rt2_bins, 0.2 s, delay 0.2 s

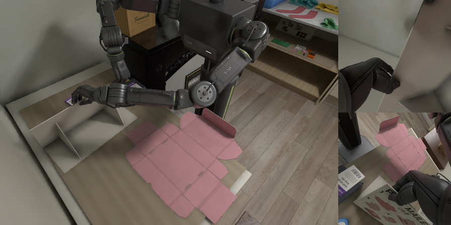R 481 -149 260, 12 -49 -86, -7 86 -50, 0, tips 12 32 104, 18 42 105, 3 43 105, -11 43 102, -24 42 92. L 674 -136 259, 53 -39 -75, -6 87 -49, 0, tips 13 -34 103, 17 -45 103, 1 -44 106, -10 -45 102, -23 -43 92. Base. Camera 830 510 824, -48 -48 -73, -72 70 2

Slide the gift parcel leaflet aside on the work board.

0 130 121 128 128 128 145 255 128 128 128 128 128 128 128 128 128 128 128 128 128 128 128 126 134 128 128 128 145 255 128 128 128 128 128 128 128 128 128 128 128 128 128 128 128 128 128 128
